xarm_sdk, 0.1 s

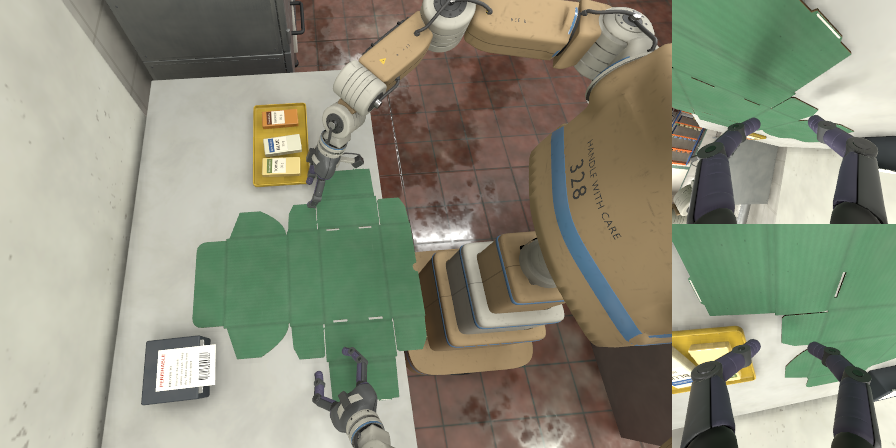R 578 -201 57, 34 19 -92, 0 98 21, 55, tips 0 -36 146, 0 36 147. L 553 200 56, 27 -65 -71, 80 56 -21, 56, tips 0 37 146, 0 -36 147. Base. Camera 554 218 867, -4 -38 -93, -100 8 1
right.set_servo_cartesian([578.1, -201.2, 57.4, 167.3, 19.6, 175.4])
right.set_gripper_position(373)
right.move_thumb(0.0, -36.0, 146.2)
right.move_index(0.0, 35.9, 146.7)
left.set_servo_cartesian([552.5, 199.7, 55.9, -163.7, 42.7, 136.0])
left.set_gripper_position(377)
left.move_thumb(0.0, 36.6, 146.2)
left.move_index(0.0, -35.9, 146.7)
base.move(0.0, 0.0, 0.0)

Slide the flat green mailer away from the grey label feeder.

right.set_servo_cartesian([578.2, -201.2, 56.5, 167.5, 19.9, 175.5])
right.set_gripper_position(376)
right.move_thumb(0.0, -36.2, 146.2)
right.move_index(0.0, 36.3, 146.7)
left.set_servo_cartesian([553.0, 199.8, 55.4, -163.7, 42.7, 136.0])
left.set_gripper_position(380)
left.move_thumb(0.0, 36.2, 146.5)
left.move_index(0.0, -36.2, 146.8)
